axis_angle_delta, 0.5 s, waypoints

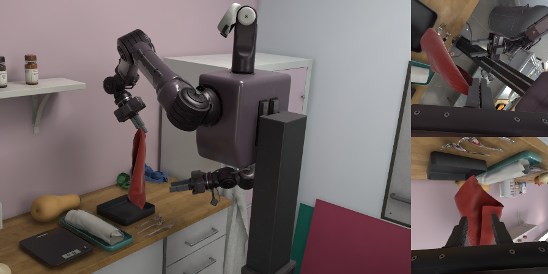R 344 -22 1047, 77 60 -24, -61 79 0, 41. L 467 27 1250, -64 -14 -75, -63 -47 62, 2. Base. Camera -739 1156 1708, 60 -75 -27, -77 -64 6

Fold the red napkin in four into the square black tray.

right position: 0.0 0.0 0.0
left position: 0.0 0.0 0.0; rotation: -0.83 0.28 0.48 0.1; gripper: 0.3
base: 0.0 0.0 0.0
